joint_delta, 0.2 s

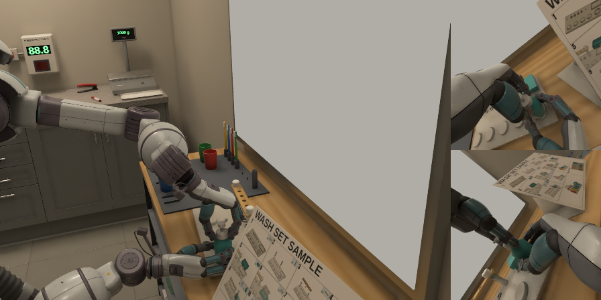R joints 23 26 -15 114 -39 -33 149, 732 -231 64, 84 53 -9, 53 -85 -1, 45, tips 21 27 153, 34 92 155, 10 92 155. L joints 102 5 -85 89 37 -92 86, 741 -229 119, 1 2 -100, -100 -7 -1, 30, tips 22 -32 153, 34 -81 155, 9 -83 154. Torso joints 436. Base. Camera 613 -1239 762, 14 92 -36, 98 -17 -5

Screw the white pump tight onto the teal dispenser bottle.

R500499500499499501500485t502528493i498485497m499486496 L500500500500500500500482t501489498i499506499m500506499 B500500500
